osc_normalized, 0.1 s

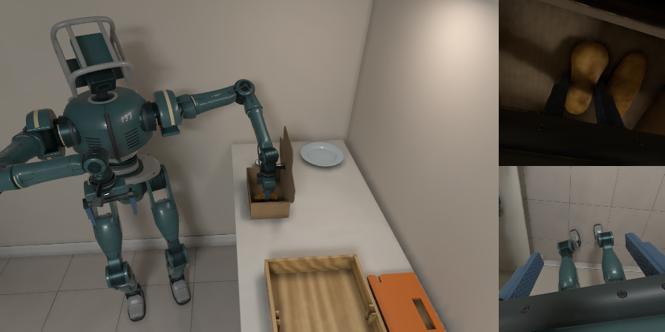R 415 -41 1071, 0 0 -100, 0 -100 0, 110. L 274 543 842, -2 -2 -100, 96 -28 -1, 33. Base. Camera 1273 57 1825, -74 30 -60, 38 93 0

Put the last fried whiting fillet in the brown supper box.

[0.000, 0.000, 0.000, 0.000, 0.000, 0.000, -1.00, 0.002, -0.001, -0.019, 0.000, 0.000, 0.000, 0.43, 0.000, 0.000, 0.000]
